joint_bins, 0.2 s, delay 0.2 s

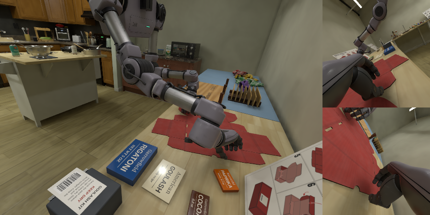R joints 35 11 47 68 -67 -113, 637 -219 853, 46 22 -86, 10 95 29, 28, tips 15 25 124, 22 68 126, 5 69 125, -13 69 122, -33 69 109. L joints -4 -7 99 58 -83 -74, 375 21 854, 1 -49 -87, -27 84 -47, 28, tips 15 -25 124, 22 -68 126, 5 -68 126, -13 -69 122, -33 -69 109. Torso joints 554. Base. Camera 582 -739 1241, -38 81 -44, 89 46 7

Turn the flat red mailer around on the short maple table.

121 127 139 126 128 134 76 128 128 128 128 128 128 128 128 128 128 128 128 128 128 128 132 127 123 127 128 129 75 128 128 128 128 128 128 128 128 128 128 128 128 128 128 128 128 128 128 128
